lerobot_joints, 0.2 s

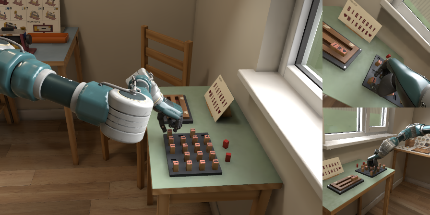R joints 67 65 -88 109 36 -76 96, 531 -310 48, 1 1 -100, 77 -64 0, 11, tips 15 29 124, 15 66 126, 6 43 74, -10 40 66, -21 40 59. Torso joints 671. Base. Camera -125 -894 687, 61 59 -53, 71 -71 3
{"j1.pos": 67.0, "j2.pos": 64.5, "j3.pos": -87.8, "j4.pos": 109.3, "j5.pos": 36.0, "j6.pos": -76.3, "j7.pos": 96.3, "grip.pos": 11, "thumb_x.pos": 14.8, "thumb_y.pos": 28.7, "thumb_z.pos": 124.3, "index_x.pos": 15.1, "index_y.pos": 65.5, "index_z.pos": 125.7, "middle_x.pos": 6.3, "middle_y.pos": 43.2, "middle_z.pos": 73.9, "ring_x.pos": -9.7, "ring_y.pos": 40.3, "ring_z.pos": 66.0, "little_x.pos": -21.4, "little_y.pos": 39.5, "little_z.pos": 59.0, "t1.pos": 671.1, "forward.pos": 0.0, "left.pos": 0.0, "turn_left.pos": 0.0}

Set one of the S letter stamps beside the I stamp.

{"j1.pos": 67.2, "j2.pos": 64.4, "j3.pos": -88.6, "j4.pos": 109.1, "j5.pos": 35.9, "j6.pos": -75.9, "j7.pos": 96.8, "grip.pos": 11, "thumb_x.pos": 14.8, "thumb_y.pos": 28.8, "thumb_z.pos": 124.3, "index_x.pos": 15.0, "index_y.pos": 65.3, "index_z.pos": 125.6, "middle_x.pos": 6.6, "middle_y.pos": 43.5, "middle_z.pos": 73.6, "ring_x.pos": -9.8, "ring_y.pos": 40.2, "ring_z.pos": 65.3, "little_x.pos": -20.9, "little_y.pos": 39.6, "little_z.pos": 58.6, "t1.pos": 669.7, "forward.pos": 0.1, "left.pos": 0.1, "turn_left.pos": 0.0}
